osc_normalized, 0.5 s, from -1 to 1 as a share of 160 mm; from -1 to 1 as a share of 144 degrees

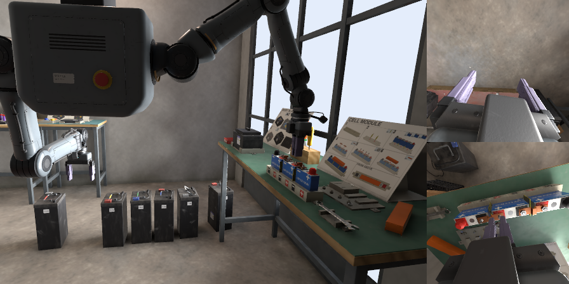R 166 -683 962, -1 0 -100, 99 11 -1, 12. L 455 259 751, 0 0 -100, 0 -100 0, 94. Base. Camera -770 -295 1175, 98 -7 -19, -6 -100 3

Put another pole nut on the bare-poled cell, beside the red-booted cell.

[0.017, 0.023, -0.033, 0.002, 0.001, 0.010, 0.99, 0.000, 0.000, 0.000, 0.000, 0.000, 0.000, -1.00, 0.000, 0.000, 0.000]
